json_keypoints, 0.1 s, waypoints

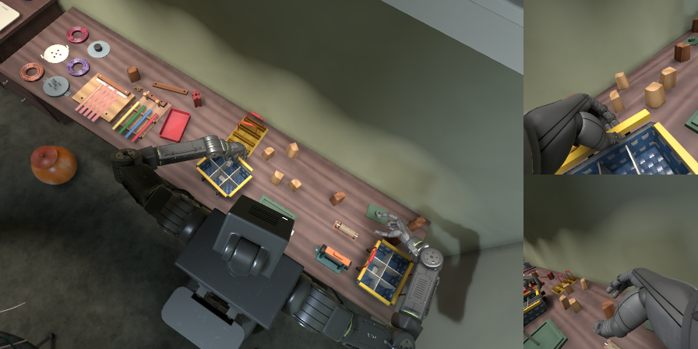R 470 -330 262, -21 79 -57, 96 26 0, 46, tips 13 10 105, 20 69 106, 5 69 106, -8 34 55, -18 33 50. L 443 245 127, -7 -30 -95, -98 20 1, 7, tips 13 -30 105, 20 -49 106, 5 -49 106, -8 -35 47, -18 -35 43. Base. Camera -28 -17 1370, 35 12 -93, 54 -84 10
{"right": {"points": [495.2, -424.6, 331.1, 437.8, -338.3, 262.3, 501.4, -320.9, 262.5], "thumb": [12.6, 10.0, 104.6], "index": [19.7, 68.5, 105.6], "middle": [5.0, 68.6, 105.5], "ring": [-8.5, 34.1, 55.3], "little": [-18.4, 33.1, 49.9]}, "left": {"points": [451.1, 280.3, 240.9, 430.0, 247.5, 126.7, 456.3, 242.2, 126.5], "thumb": [12.7, -29.8, 104.9], "index": [20.0, -49.4, 105.5], "middle": [5.1, -49.2, 105.7], "ring": [-8.1, -35.4, 47.3], "little": [-18.3, -34.9, 43.1]}, "base": [0.0, 0.0, 0.000]}

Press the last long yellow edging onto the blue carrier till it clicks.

{"right": {"points": [495.9, -425.7, 330.3, 438.3, -339.3, 261.6, 502.4, -321.9, 261.8], "thumb": [12.6, 9.4, 104.5], "index": [19.7, 68.7, 105.6], "ring": [-8.5, 34.2, 54.7], "little": [-17.4, 33.2, 48.2]}, "left": {"points": [450.7, 282.6, 236.3, 432.6, 249.3, 122.0, 452.2, 245.3, 121.8], "thumb": [13.5, -42.3, 100.5], "index": [18.9, -43.5, 103.5], "middle": [5.0, -42.7, 102.8], "ring": [-8.2, -35.6, 47.1], "little": [-17.8, -34.1, 43.6]}}
